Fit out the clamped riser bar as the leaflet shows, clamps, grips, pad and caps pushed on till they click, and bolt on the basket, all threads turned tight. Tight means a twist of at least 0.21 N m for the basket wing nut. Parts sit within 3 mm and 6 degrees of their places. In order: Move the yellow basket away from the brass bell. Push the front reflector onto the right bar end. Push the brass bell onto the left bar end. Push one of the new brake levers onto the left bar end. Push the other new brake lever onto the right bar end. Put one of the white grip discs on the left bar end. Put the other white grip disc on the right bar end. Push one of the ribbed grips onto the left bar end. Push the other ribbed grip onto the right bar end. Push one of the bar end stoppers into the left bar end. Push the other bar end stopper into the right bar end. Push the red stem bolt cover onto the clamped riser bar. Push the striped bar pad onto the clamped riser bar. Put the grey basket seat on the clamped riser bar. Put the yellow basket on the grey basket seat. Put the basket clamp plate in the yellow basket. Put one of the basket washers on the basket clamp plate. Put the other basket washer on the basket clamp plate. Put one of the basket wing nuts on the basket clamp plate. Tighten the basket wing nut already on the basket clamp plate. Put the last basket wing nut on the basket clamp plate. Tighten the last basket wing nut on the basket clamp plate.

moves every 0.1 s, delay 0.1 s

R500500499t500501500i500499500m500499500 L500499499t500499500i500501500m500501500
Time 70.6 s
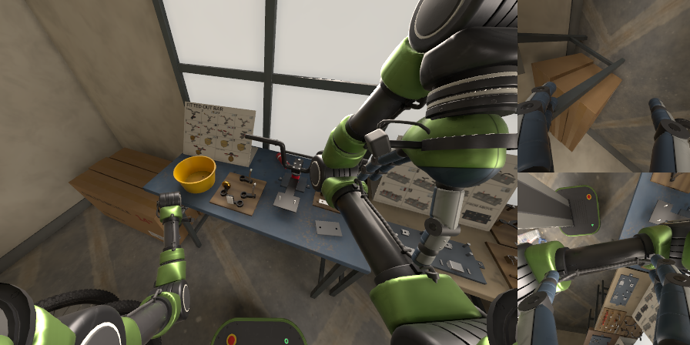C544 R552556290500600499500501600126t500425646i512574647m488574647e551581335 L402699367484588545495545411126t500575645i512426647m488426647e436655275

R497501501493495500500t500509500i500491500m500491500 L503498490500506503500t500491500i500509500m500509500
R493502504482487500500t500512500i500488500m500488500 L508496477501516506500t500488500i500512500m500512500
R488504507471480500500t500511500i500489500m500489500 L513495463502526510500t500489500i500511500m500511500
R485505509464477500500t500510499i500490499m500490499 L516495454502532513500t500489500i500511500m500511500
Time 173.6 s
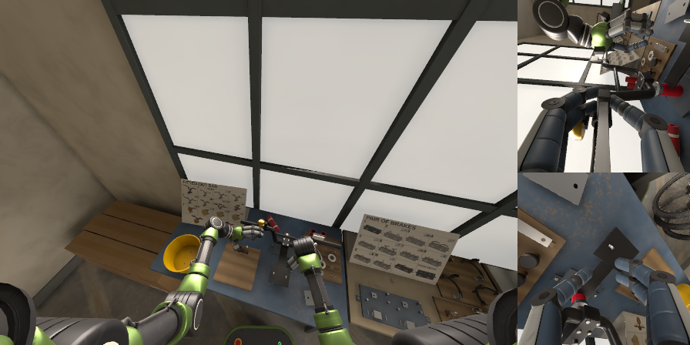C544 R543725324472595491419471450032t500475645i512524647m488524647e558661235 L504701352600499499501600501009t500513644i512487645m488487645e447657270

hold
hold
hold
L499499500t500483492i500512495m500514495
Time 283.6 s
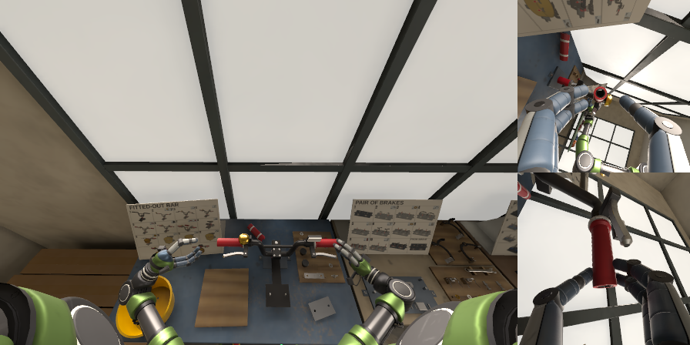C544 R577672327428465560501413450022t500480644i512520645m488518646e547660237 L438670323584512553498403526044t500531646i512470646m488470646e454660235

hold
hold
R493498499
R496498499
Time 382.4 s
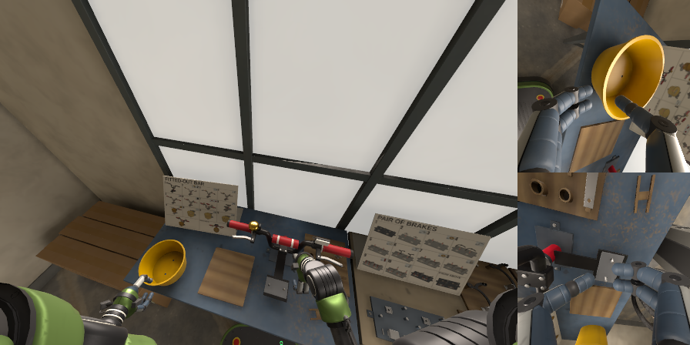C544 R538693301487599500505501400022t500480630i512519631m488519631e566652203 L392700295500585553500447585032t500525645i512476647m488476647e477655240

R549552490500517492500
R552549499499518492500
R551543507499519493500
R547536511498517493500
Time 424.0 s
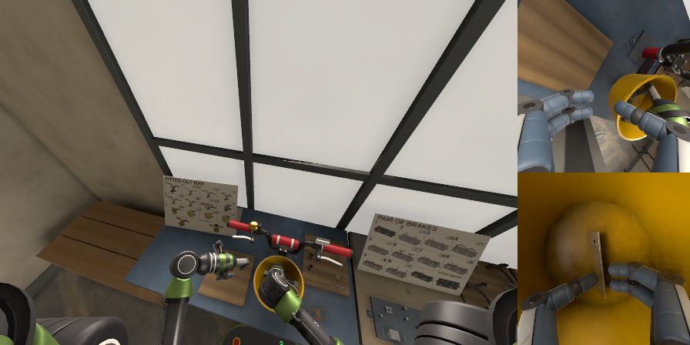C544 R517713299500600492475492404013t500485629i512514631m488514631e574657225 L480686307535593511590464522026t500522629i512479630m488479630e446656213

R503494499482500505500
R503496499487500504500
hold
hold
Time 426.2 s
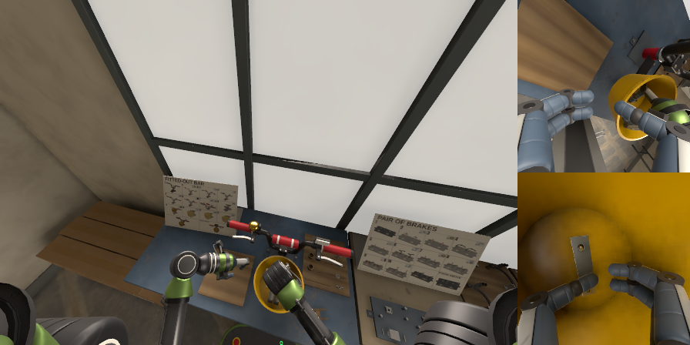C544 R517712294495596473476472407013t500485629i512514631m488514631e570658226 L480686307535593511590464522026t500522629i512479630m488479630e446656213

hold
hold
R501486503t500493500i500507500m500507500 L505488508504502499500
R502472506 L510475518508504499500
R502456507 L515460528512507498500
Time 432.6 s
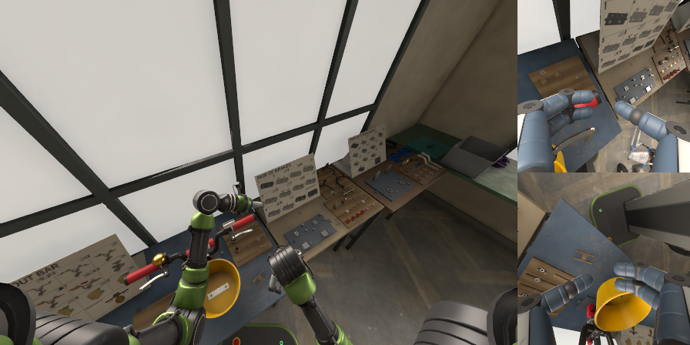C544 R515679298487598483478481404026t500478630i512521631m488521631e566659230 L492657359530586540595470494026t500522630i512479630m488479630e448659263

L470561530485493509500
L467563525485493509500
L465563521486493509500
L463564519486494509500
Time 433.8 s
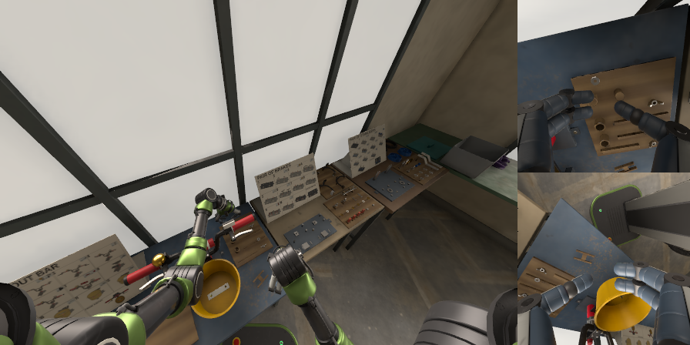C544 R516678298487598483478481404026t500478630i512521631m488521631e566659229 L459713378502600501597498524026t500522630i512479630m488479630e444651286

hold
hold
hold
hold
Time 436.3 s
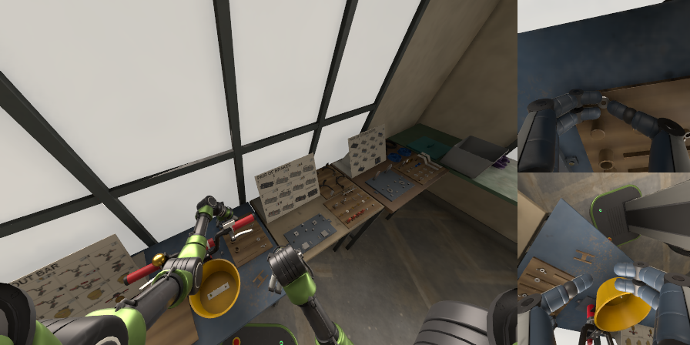C544 R515678298487598483478481404026t500478630i512521631m488521631e566659230 L456728379500600501597500525005t500512629i512490630m488490630e443648291

Lt500499500i500501499m500501499
Lt500497498i500502498m500502498
hold
hold
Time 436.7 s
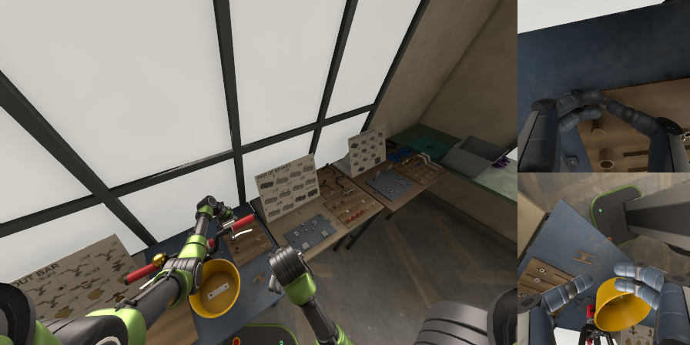C544 R515679298487598483478481404026t500478630i512521631m488521631e566659230 L456728379500600501597500525004t500512629i512491631m488491631e443648292

hold
L499499498
L499497498
L499493498
L500489499
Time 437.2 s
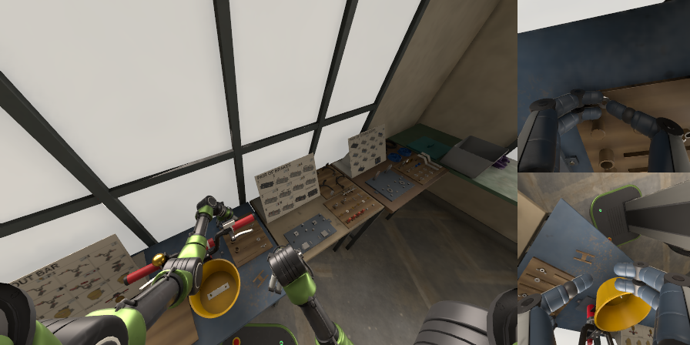C544 R515678298487598483478481404026t500478630i512521631m488521631e566659229 L456728379500600500597500525004t500512629i512491631m488491631e443648291

L500485499
L501484499
L501487498
hold
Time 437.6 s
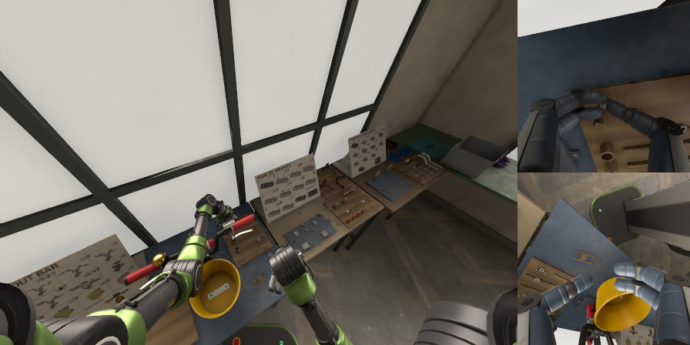C544 R516678298487598483478481404026t500478630i512521631m488521631e566659229 L456725378500600500597500525004t500512629i512491631m488491631e443649290

L500496499
hold
hold
R499504505498513505500 L502485497506510499500
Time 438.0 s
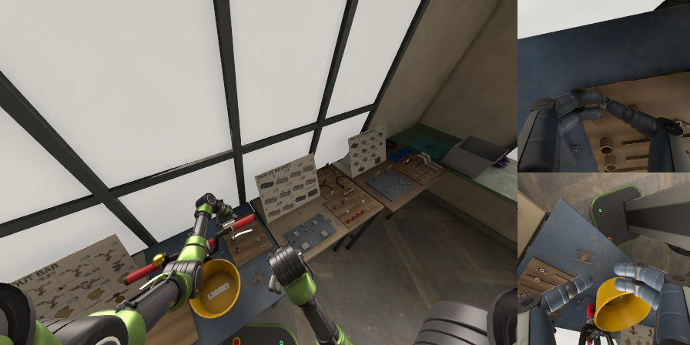C544 R516678298487598483478481404026t500478630i512521631m488521631e566659229 L456723378500600500597500525004t500512629i512491631m488491631e443649289

R497509510497526510500 L503471495513521498500
R496514516495537514500 L504456493520532497500
R496516518495542516500 L505449491524537498500
R496517519494544516500 L505446490527539499500
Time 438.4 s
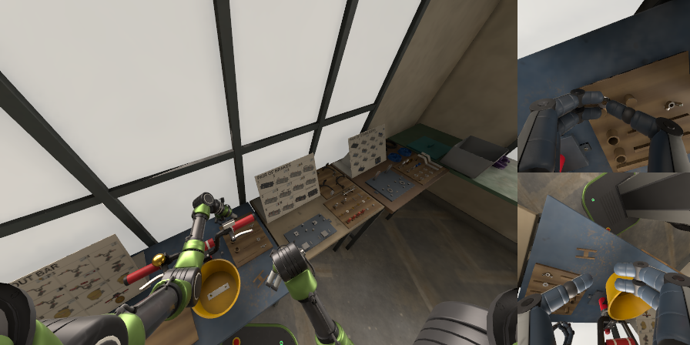C544 R514681301474595485457474414026t500478630i512521631m488521631e565659229 L457715378503599513600496505004t500512629i512491631m488491631e443651285

R496517519493544517500 L505446488529539501500
R496517519493544516500 L504446487531538503500
R496517520492544516500 L503447485532537504500
R497516520491544516500 L503449483533536507500
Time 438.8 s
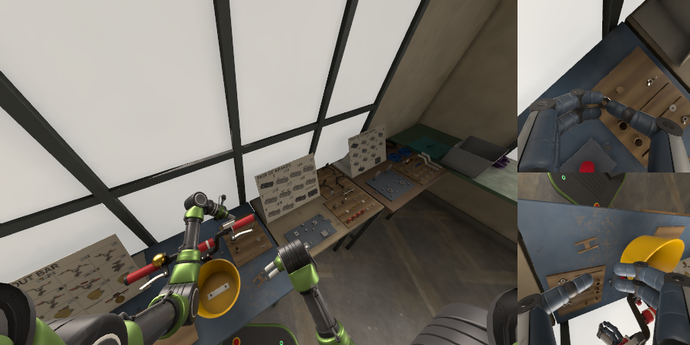C544 R512686307453588495429459443026t500478630i512521631m488521631e563659228 L458699375513591539593502465004t500512629i512491631m488491631e443655275

R497517520491544516500 L502452482534535510500
R498517520490544516500 L500456482534533514500
R498517520489544515500 L497460482534531517500
R498517520488544515500 L494463483532530521500
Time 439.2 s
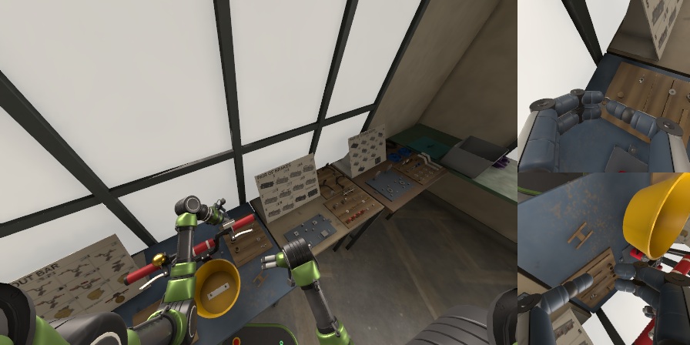C544 R511691314440579512420442484026t500478630i512521631m488521631e562659228 L458684371523574563574529439004t500512629i512491631m488491631e443658265

R498517521488544514500 L492467482531529525500
R498517521487544513500 L491469481529528528500
R498517521486544513500 L490472478527527531500
R499517521485544513500 L491474473525527533500
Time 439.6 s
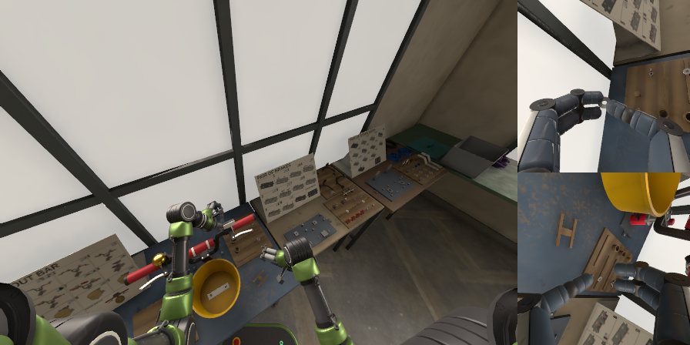C544 R510696321439573531432432527026t500478630i512521631m488521631e561660229 L456673366528558577542565436004t500512629i512491631m488491631e444660255

R499517521484543512500 L492476467522527534500
R499516522483543511500 L493479459518528536500
R499516522482543510500 L494483452514529537500
R499516522481543510500 L494490444508530537500
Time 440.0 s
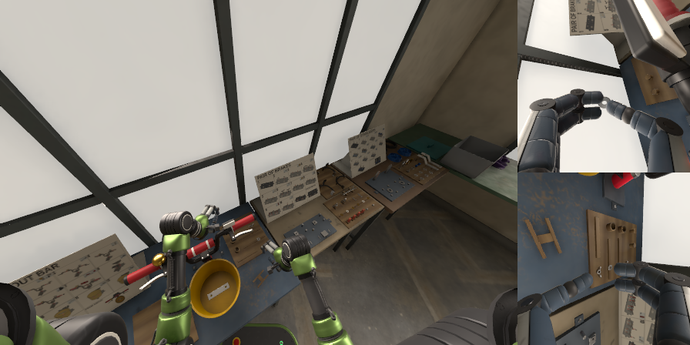C544 R510702328447572545462433564026t500478630i512521631m488521631e559660232 L454666357532550581497586448004t500512629i512491631m488491631e445661245

R499516522480543509500 L493497439503531537500
R499516522479542508500 L494506436496532536500
R499515522478542507500 L496514436492533535500
R499515523477541506500 L501521441489535532500
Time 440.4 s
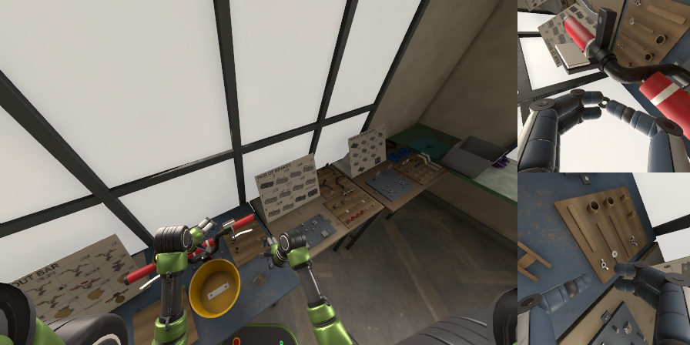C544 R509707336462578550502447585026t500478630i512521631m488521631e557661240 L452666338536560571450577460004t500512629i512491631m488491631e447660232

R500514523477541505500 L506527448487537530500
R500514523476541504500 L511530456487539527500
R500514524475540503500 L515533462487540526500
R499514525473540502500 L517534467489541524500
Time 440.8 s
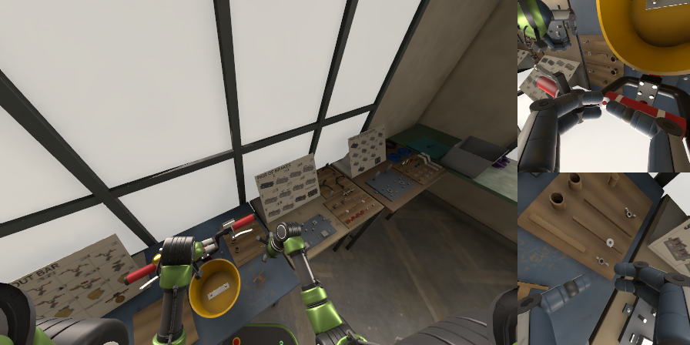C544 R510712343478588543542469585026t500478630i512521631m488521631e554661250 L453674323537579548417552479004t500512629i512491631m488491631e445658222

R498513527472539500500 L517535470490542524500
R496510529472536498500 L517535472492543523500
R494507532473532496500 L516536474493544522500
R492503534476526495500 L515536475494544521500
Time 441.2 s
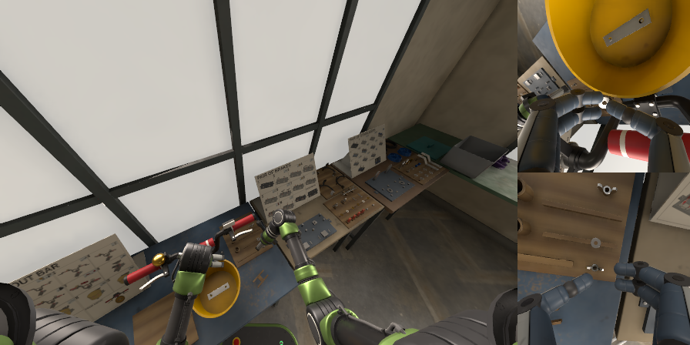C544 R509716351492597521574492567026t500478630i512521631m488521631e550658265 L458685313531592524405528515004t500512629i512491631m488491631e440657218

R491499532479521494500 L515535476495545520500
R493497524486514496500 L514535477496545520500
L513534478497545519500
R499498504497503499500 L513533479497545518500
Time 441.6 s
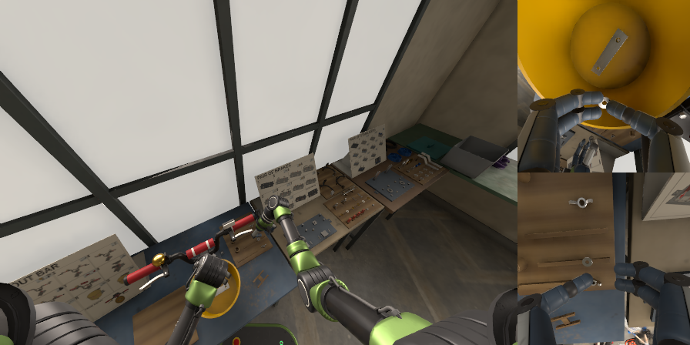C544 R507717359499600501586500551026t500478630i512521631m488521631e545650284 L463696305517598507418510556004t500512629i512491631m488491631e433656215

L512531481498542517500
L509523486498531512500
L505513492499519507500
R500500500
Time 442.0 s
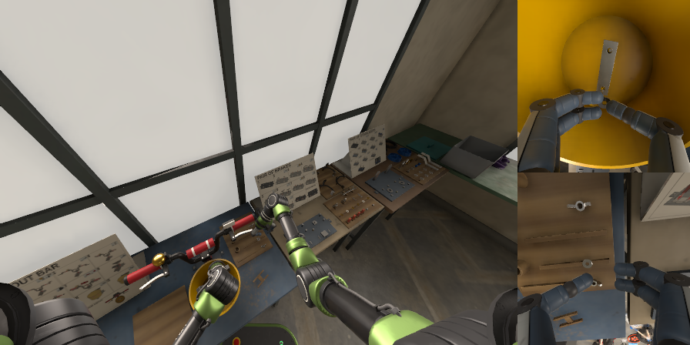C544 R507717360500600499587500549026t500478630i512521631m488521631e544649287 L465705300501600500447501585004t500512629i512491631m488491631e426654214

hold
hold
hold
hold
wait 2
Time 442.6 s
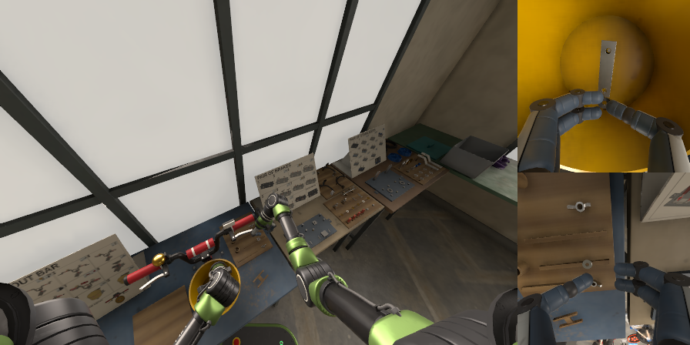C544 R507717360500600499587500549026t500478630i512521631m488521631e544649287 L466706300500600500451500587004t500512629i512491631m488491631e425654214

R501499498
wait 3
R500499499
hold
hold
L500506499
L499511499
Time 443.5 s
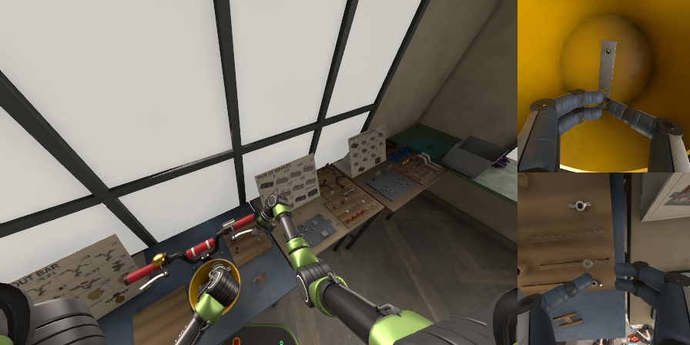C544 R507717360500600499587500549026t500478630i512521631m488521631e544649286 L466706300500600500451500587004t500512629i512491631m488491631e425654214

L499517498
L499517498
L499514498
hold
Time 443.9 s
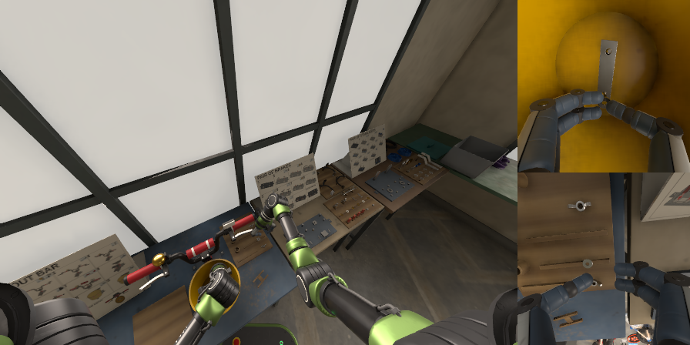C544 R507716360500600499587500549026t500478630i512521631m488521631e544649287 L465710300500600499451501587004t500512629i512491631m488491631e425654214

L500503499
hold
hold
L501502499
L501504500
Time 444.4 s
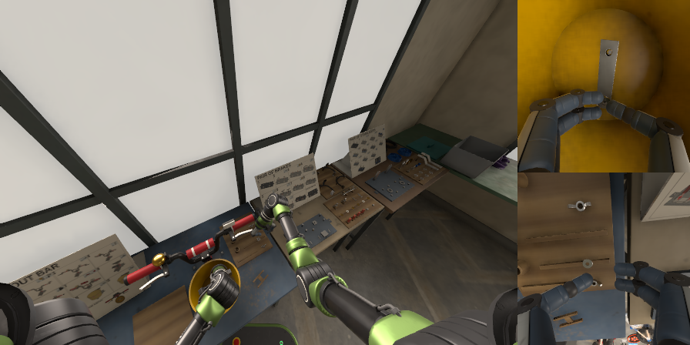C544 R507717360500600499587500549026t500478630i512521631m488521631e544649287 L465712300500600500451501587004t500512629i512491631m488491631e425654214

L501505500
L500504500
hold
L500501499
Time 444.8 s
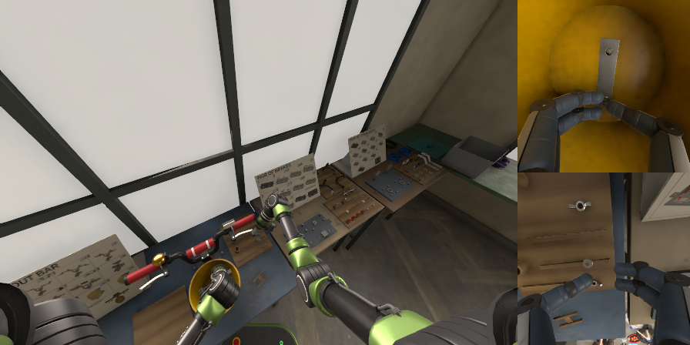C544 R507717360500600499587500549026t500478630i512521631m488521631e544649287 L465713300500600500451501587004t500512629i512491631m488491631e425654214

hold
hold
L500503499
L500506499
L500507500
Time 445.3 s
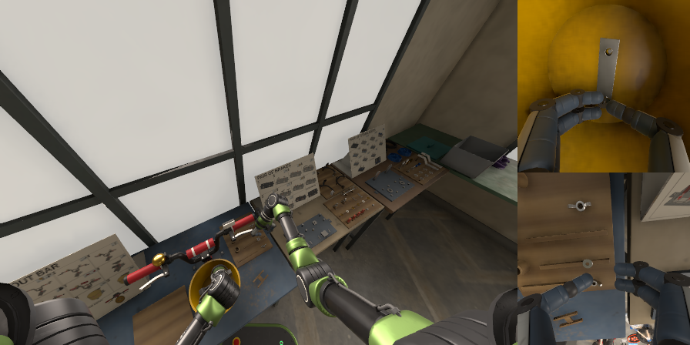C544 R507717360500600499587500549026t500478630i512521631m488521631e544649287 L465714300500600500451500587004t500512629i512491631m488491631e425654214

hold
hold
L501500499
hold
hold
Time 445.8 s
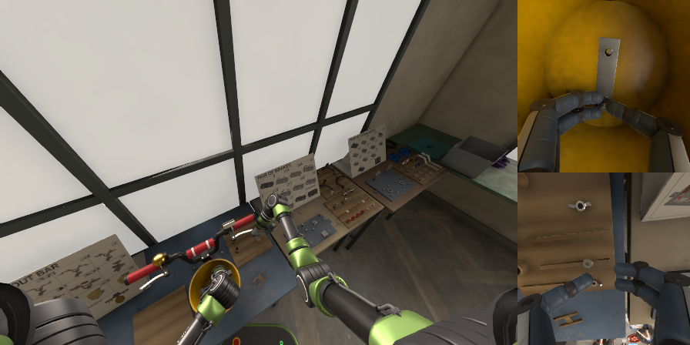C544 R507717360500600499587500549026t500478630i512521631m488521631e544649287 L465716300500600500451500587004t500512629i512491631m488490631e425654214

Li500501499m500501499
Lt500499500i500501500m500501500
Lt500501500i500499500m500499500
Lt500503500i500498500m500498500
Lt500504500i500496500m500496500
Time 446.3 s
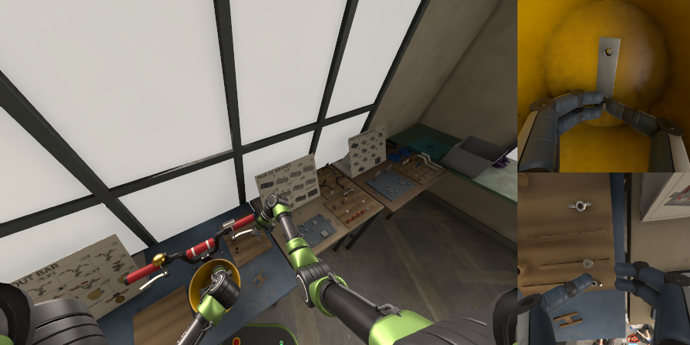C544 R507716360500600499587500549026t500478630i512521631m488521631e544649287 L465716300500600500451500587005t500512629i512490631m488490631e425654214

Lt500505500i500495500m500495500
Li500495500m500495500
Lm500497500
hold
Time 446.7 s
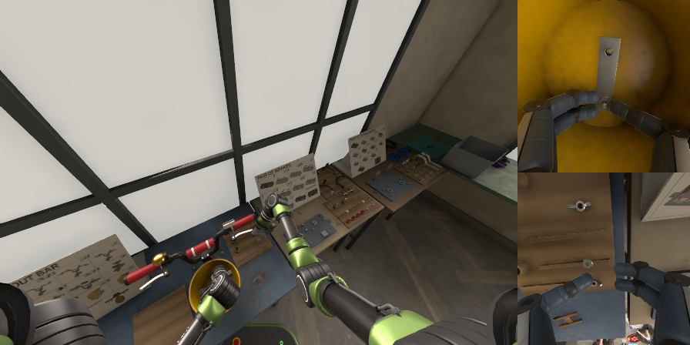C544 R507717360500600499587500549026t500478630i512521631m488521631e544649286 L465716300500600500451501587014t500517629i512485631m488485631e425654214

Lt500500501
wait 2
R493506495 L500486499
R486513491 L500471499
R482520488 L500457499
R482523489501500500500 L500451499
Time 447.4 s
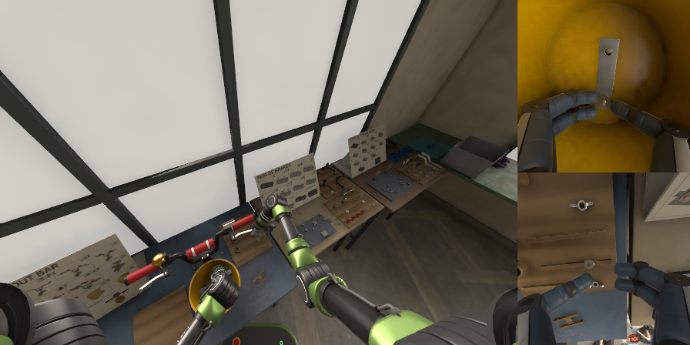C544 R505718359500600499587500549026t500478630i512521631m488521631e544649286 L465713300500600500451500587016t500517630i512484631m488484631e425654214

R488524491 L501450499
R493521495 L501453499
R497515497 L501466499
L501480499
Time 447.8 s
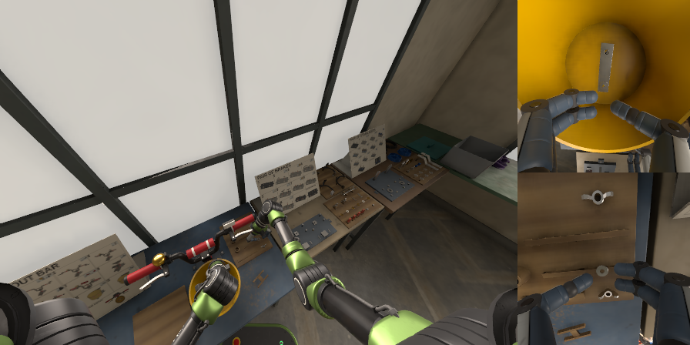C544 R501725357500600500587500549026t500478630i512521631m488521631e542649286 L465698300500600500451500587016t500517630i512484631m488484631e425654214

hold
hold
R501501499
hold
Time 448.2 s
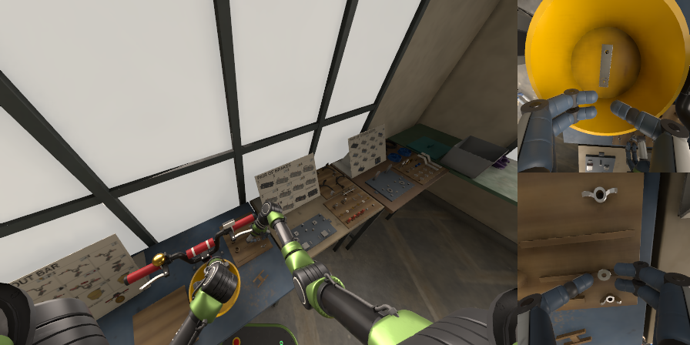C544 R500727357500600500587500549026t500478629i512521631m488521631e542649286 L465693300500600500451500587016t500517630i512484631m488484631e426654215

Rt500503501i500496500m500495500
Rt500504501i500495500
Ri500495500m500495500
Rt500504501i500495500m500495500
Rt500504501i500495500m500495500
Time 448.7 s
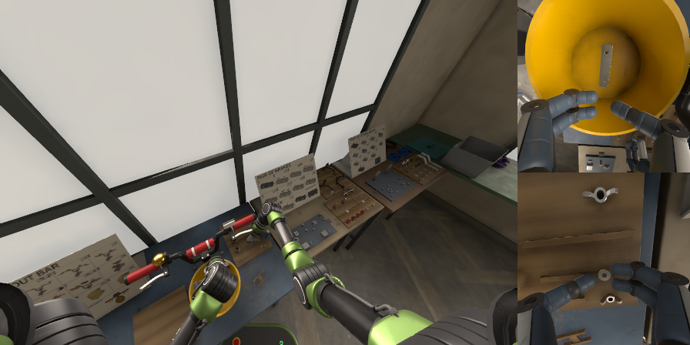C544 R500727357500600500587500549018t500482629i512517631m488517631e542649286 L465693300500600500451500587016t500517630i512484631m488484631e426654215

Rt500504501i500495500m500495500
Rt500505500i500495500m500495500
Rt500505500i500495500m500495500
Rt500505500i500495500m500495500
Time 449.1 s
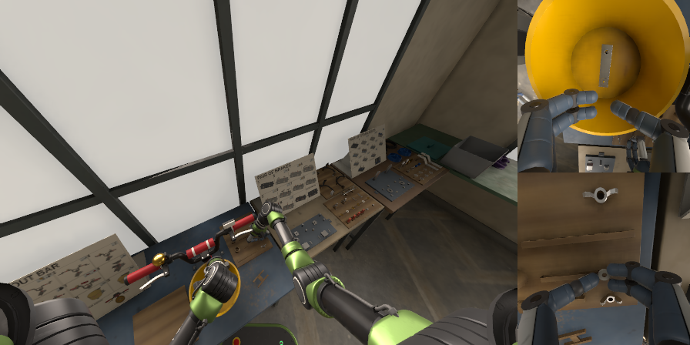C544 R500727357500600500587500549008t500486629i512512631m488511631e542649286 L465693300500600500451500587016t500517630i512484631m488484631e426654215

Rt500500501i500495500m500494500
Ri500497499m500497499
Rt500502499i500498498m500497498
Rt500504497i500497497m500497497
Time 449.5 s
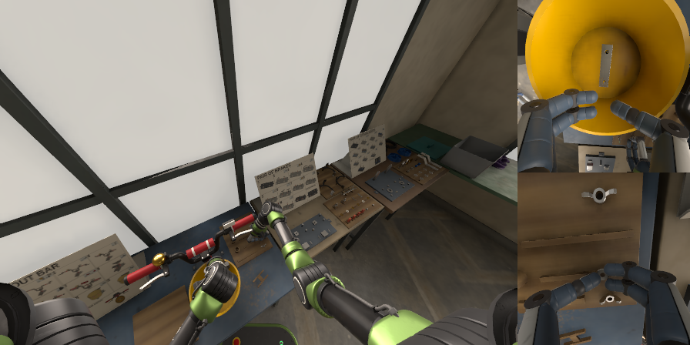C544 R500727357500600500587500549004t500487630i512509632m488508632e542649286 L465693300500600500451500587016t500517630i512484631m488484631e426654215

hold
Rt500504498 L500499499
hold
hold
R501499499
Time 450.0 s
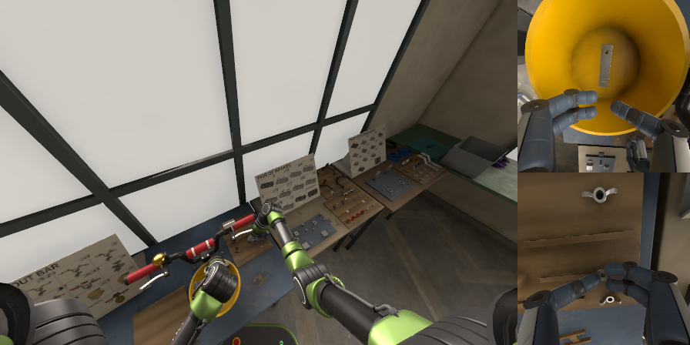C544 R500727357500600500587500549005t500488629i512509631m488509631e542649286 L465693300500600500451500587016t500517630i512484631m488484631e426654215

R501496499
R501492499
R501489499
R501485499
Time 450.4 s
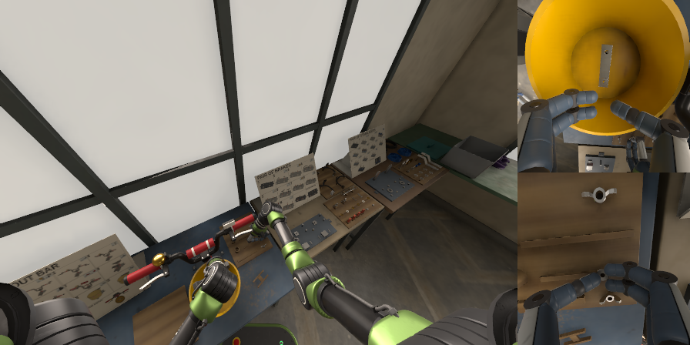C544 R501726357500600500587500549005t500487629i512509631m488509631e542649286 L465693300500600500451501587016t500517630i512484631m488484631e426654215

R501484499
R500487499
hold
hold
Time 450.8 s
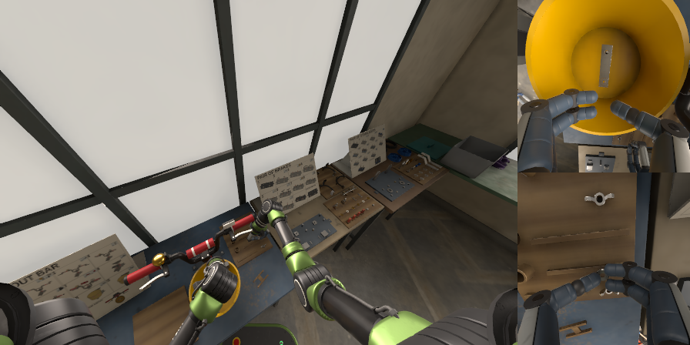C544 R501722357500600500587500549005t500487630i512509631m488509631e542650285 L465693300500600500451500587016t500517630i512484631m488484631e426654215

hold
hold
L509488508503499497500
L518476517506498493500
L528463527509497489500
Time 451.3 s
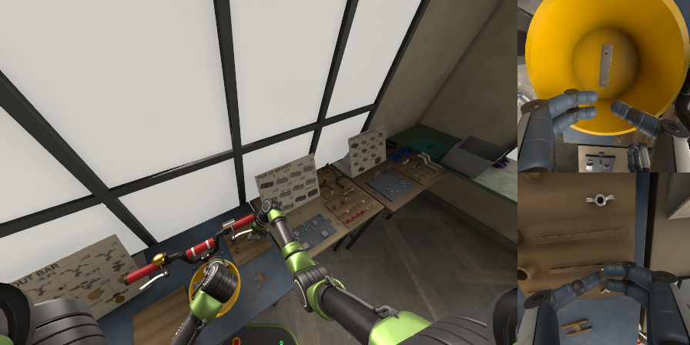C544 R501721356500600500587500549005t500487630i512509631m488509631e542650284 L466693300501600500450500587016t500517630i512484631m488484631e426654215

L534455533510497487500
L537450536511497485500
L539448538512498484500
L540448538512498484500
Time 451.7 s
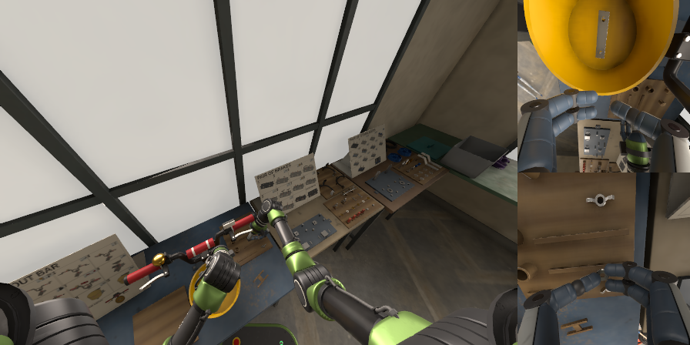C544 R500721356500600500587500549005t500487630i512509631m488509631e542650284 L475681310513599510448498585016t500517630i512484631m488484631e431658223

L540448539512498485500
L540449539511499486500
L541450540510500486500
L541452542509500487500
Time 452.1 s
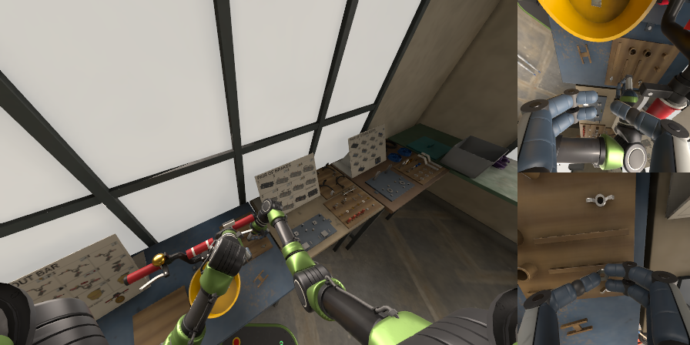C544 R500721356500600500587500549005t500487630i512509631m488509631e542650284 L487665322528593522446497584016t500517630i512484631m488484631e440660235

L542453543508501488500
L543456545507501490500
L544459546506501492500
L546464548505502494500
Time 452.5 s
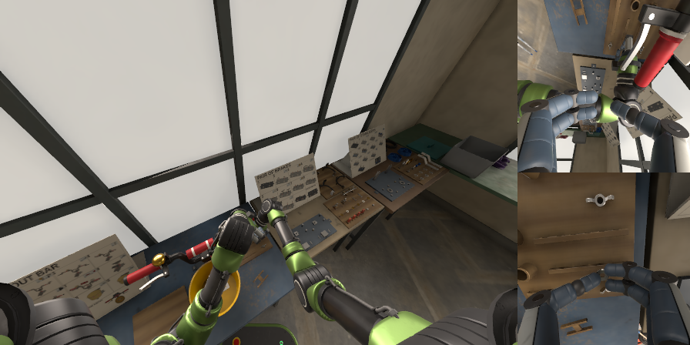C544 R500721356500600500587500549005t500487630i512509631m488509631e542650284 L500651335539587529446496584016t500517630i512484631m488484631e451660251

L548470549503502495500
L549480550500502498500
L550491550496502500500
L548503548493502503500
